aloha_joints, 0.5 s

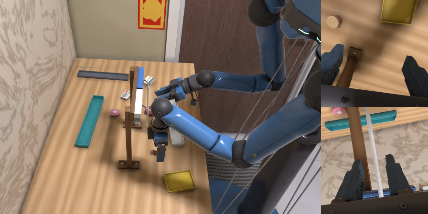R joints -1 -31 133 -12 -43 14, 434 -239 244, 86 -12 -50, 15 99 0, 36. L joints -30 16 97 0 -113 30, 460 -6 182, 0 0 -100, 0 100 0, 94. Torso joints 791. Camera 603 723 1138, -13 -70 -70, -99 14 5
[-0.526, 0.273, 1.696, 0.000, -1.969, 0.526, 1.00, -0.025, -0.539, 2.324, -0.213, -0.759, 0.245, 0.39, 0.791]

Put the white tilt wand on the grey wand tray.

[-0.526, 0.274, 1.695, 0.000, -1.969, 0.526, 1.00, 0.005, -0.449, 2.253, -0.167, -0.775, 0.194, 0.39, 0.791]
